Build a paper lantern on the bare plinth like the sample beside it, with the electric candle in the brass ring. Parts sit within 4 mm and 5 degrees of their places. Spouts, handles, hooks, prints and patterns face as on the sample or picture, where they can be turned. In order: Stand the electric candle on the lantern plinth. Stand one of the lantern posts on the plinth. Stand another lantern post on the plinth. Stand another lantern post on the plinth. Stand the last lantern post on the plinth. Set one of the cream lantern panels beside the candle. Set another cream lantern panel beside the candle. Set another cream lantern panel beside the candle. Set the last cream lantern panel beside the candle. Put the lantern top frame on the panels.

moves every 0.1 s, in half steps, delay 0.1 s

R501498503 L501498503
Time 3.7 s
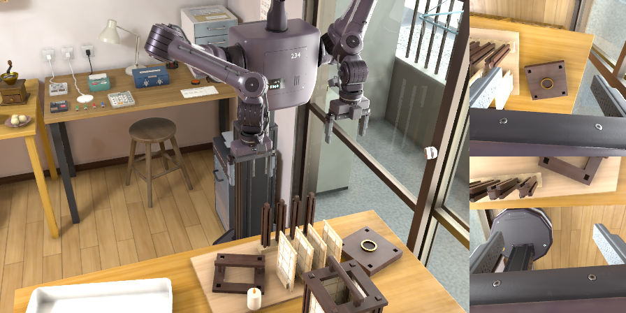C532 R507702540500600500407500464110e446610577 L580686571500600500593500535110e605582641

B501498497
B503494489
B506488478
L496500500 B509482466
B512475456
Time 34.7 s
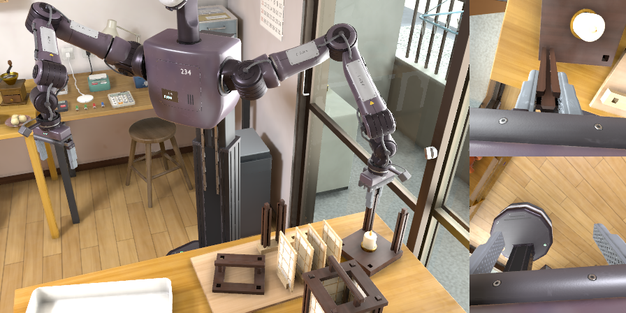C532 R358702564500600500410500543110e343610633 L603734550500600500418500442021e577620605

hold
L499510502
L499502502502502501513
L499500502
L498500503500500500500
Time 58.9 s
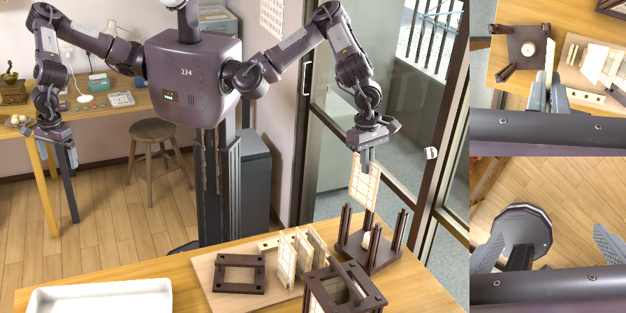C532 R358702564500600500410500543110e343610633 L591684526509598485413501450004e568604609

L595506555500490500500e507516520
L590514552500492500500
L567524540500492500500
L541532525500494500500
L517522511
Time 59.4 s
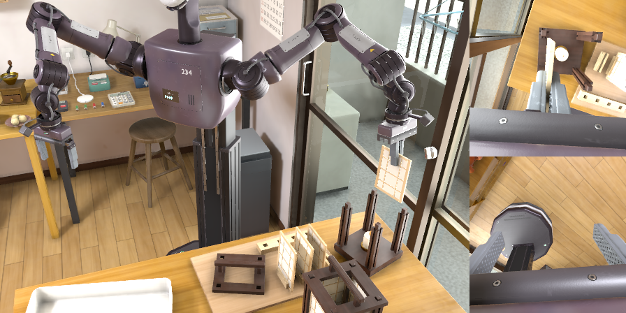C532 R359702564500600500410500543110e343610633 L612689537509599486418500443004e570608612

L503506504498498499500
hold
L498496503
hold
hold
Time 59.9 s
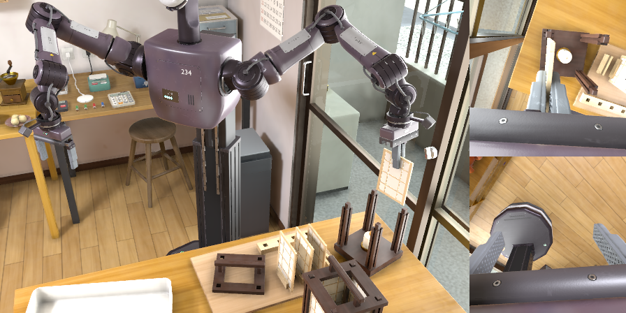C532 R358702564500600500410500543110e343610633 L613690537510598485418500443004e570608612

L498500503500500500507
L498504503
L498508503
L496510503
L498510503
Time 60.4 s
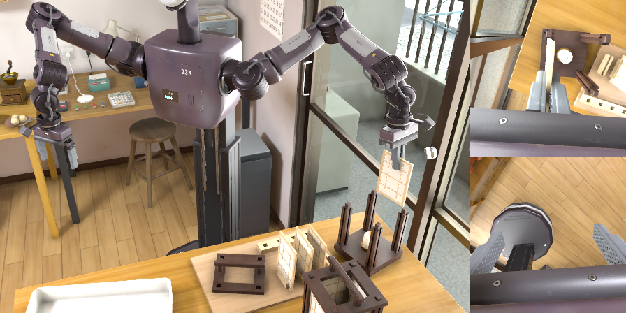C532 R358702564500600500410500543110e343610633 L612692537510598485418500443004e570609613

L499508502
L499508502
L498510503
L498510503
L498508503
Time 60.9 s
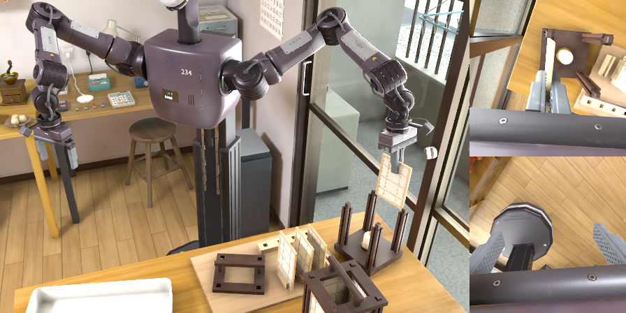C532 R358702564500600500410500543110e343610633 L612695537510598485418500443004e571610612

L500508504
L501506503
L499502502
hold
L498498503
hold
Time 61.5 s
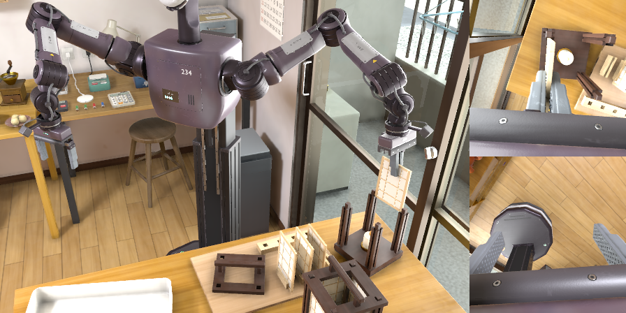C532 R358702564500600500410500543110e343610633 L612697537510598485418500443004e572611612

hold
L501518503500500500509
L501538503
L499548502
L498552503
L498554503501500498500
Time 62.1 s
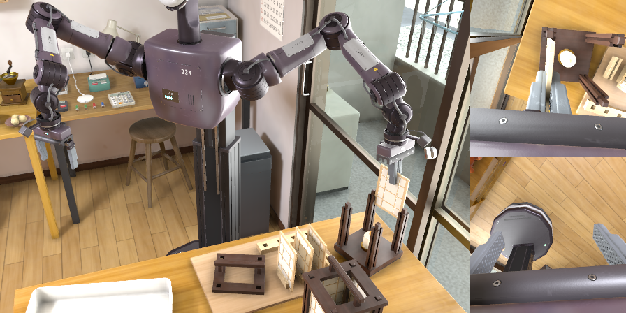C532 R358702564500600500410500543110e343610633 L613707537510599486418500443004e574614611

L499554502501500498509
L500554504
L500554504
L501552503500500500509e514530492
L499552502e513528489
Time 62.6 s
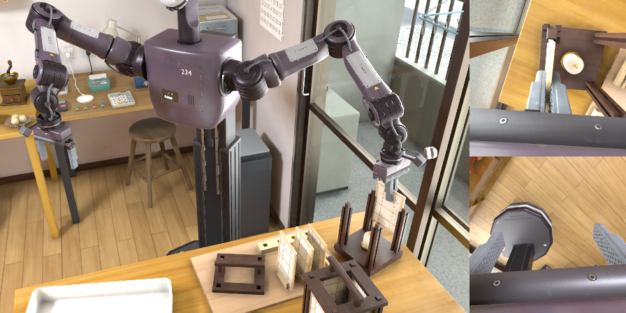C532 R358702564500600500410500543110e343610633 L613723537510599486418500443004e577621608

L498544503
L498534503
L499528502
L501524503
L500512504
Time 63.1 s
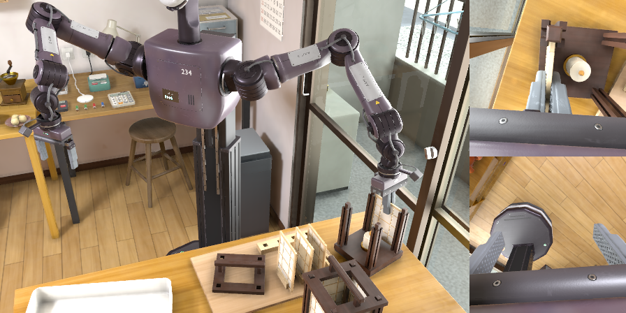C532 R358702564500600500410500543110e343610633 L613733537510599487418500443005e579625605

L498502503
L498500503500500500509
hold
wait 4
L498500503500500500521
hold
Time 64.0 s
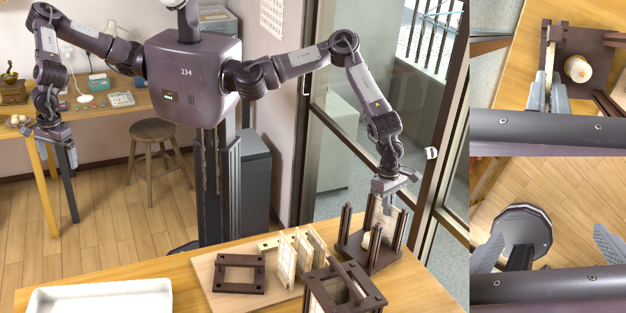C532 R358702564500600500410500543110e343610633 L613733537510599486418500443019e579625605

L499498502
hold
L499486502
L498464503
L495436502500502500500
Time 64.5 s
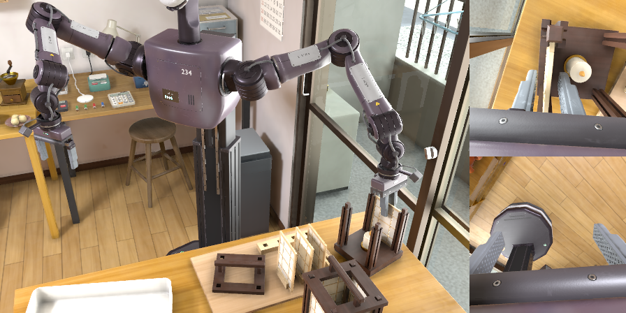C532 R358702564500600500410500543110e343610633 L612730537510599486418500443026e578623606

L489414496498506499500
L465424485501510498500e488476514
L434460470501512498500
L414492457500512500500
L407510453500510500500
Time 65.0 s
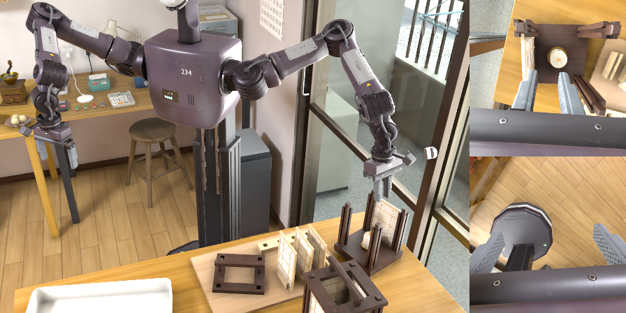C532 R358702564500600500410500543110e343610633 L599716531510598486413501450026e576618608

L407516453501510498500
L406516455501510498500
L407516458500510500500
L408516456500510500500
L408516456500512500500e511536440
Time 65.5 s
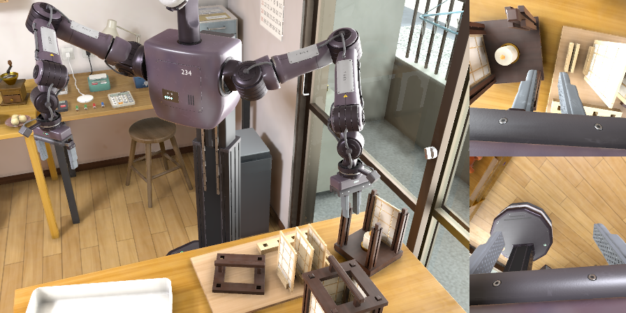C532 R358702564500600500410500543110e343610633 L574721518509599486409503459026e579623595

L408516456500512500500e507540433
L417514461500510500500e504538436
L436510471500506500500e499534444
L460504482498504499500
L484500496
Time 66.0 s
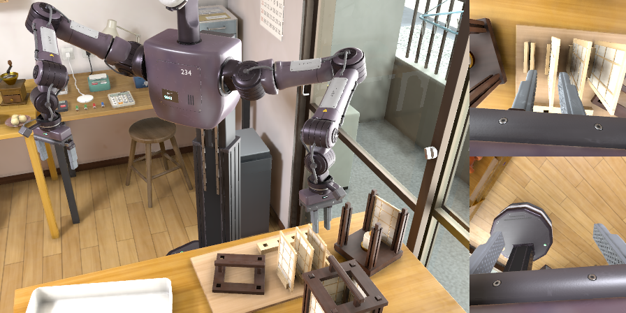C532 R358702563500600500410500543110e343610633 L555725508509598485406503466026e579631581

L496498503
hold
hold
L502516501
L499534502499498502500
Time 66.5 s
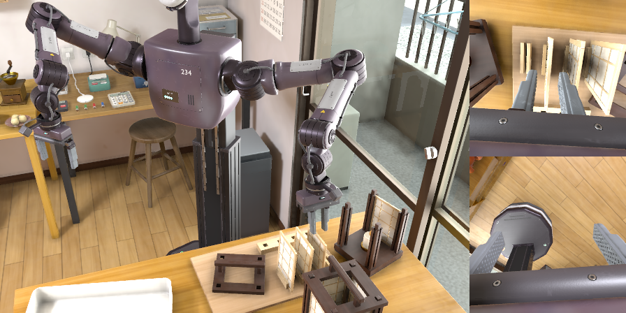C532 R358702564500600500410500543110e343610633 L554726508509598485406503466026e579632581

L501544503
L501546503
L500538504
L501526503
L498512503
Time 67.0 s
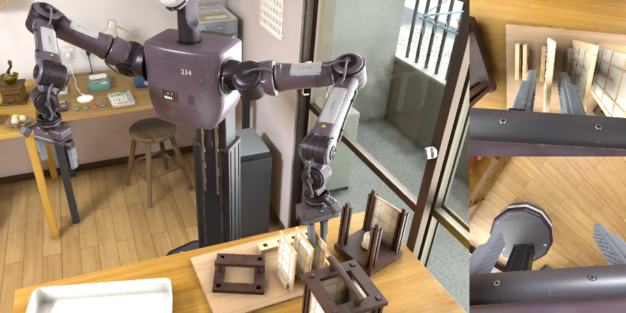C532 R358702564500600500410500543110e343610634 L555737508508598484406502465026e579634577

L498502503
hold
L499496502500500500474
hold
L499498502
hold
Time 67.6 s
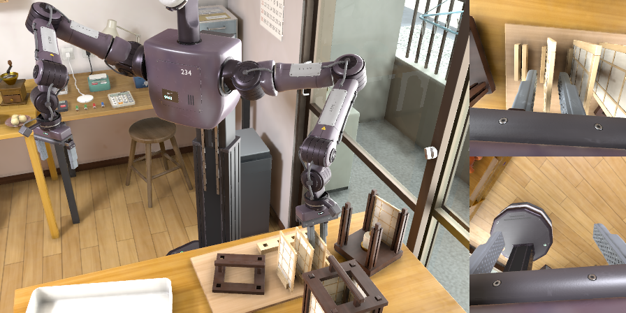C532 R358702564500600500410500543110e343610634 L554738508508598485406502465026e579634577

hold
hold
hold
hold
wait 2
L499476502
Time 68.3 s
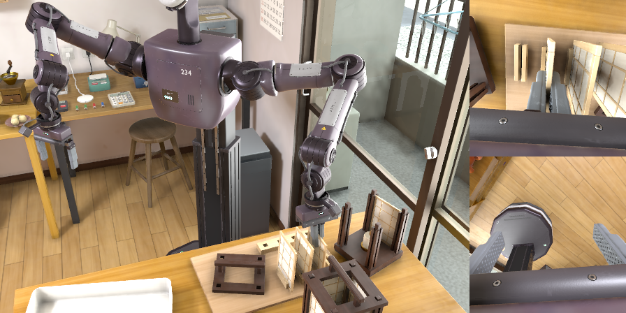C532 R358702564500600500410500543110e343610633 L554738508508598485406502465004e579634577

L499450502
L500432504500504500500
L500422504502510501500
L500416504502520501500
L503416504504530500500e497476517
